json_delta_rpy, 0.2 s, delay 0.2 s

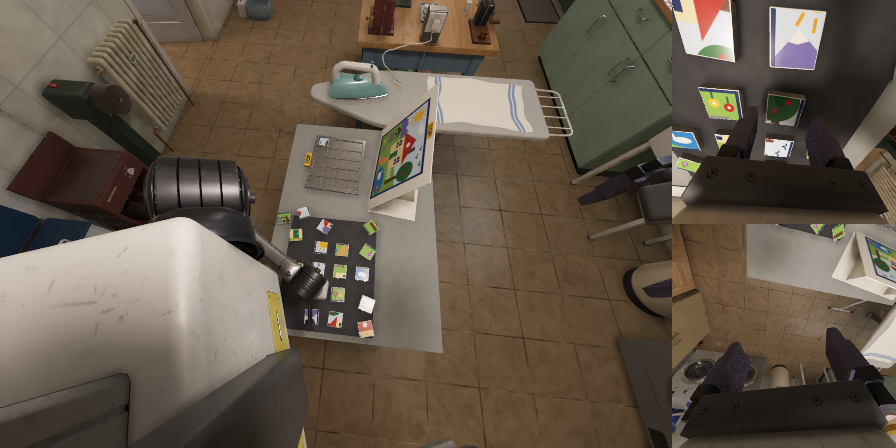R 499 43 589, 0 0 -100, 0 100 0, 94. L 122 134 54, 0 -1 -100, -91 41 0, 60. Base. Head 75 69. Camera 175 54 813, 9 35 -93, 97 -26 0

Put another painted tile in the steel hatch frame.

{"left": {"position": {"x": 0.4, "y": -0.6, "z": -8.3}, "rotation": {"roll": 0.0, "pitch": 0.0, "yaw": 0.5}}}
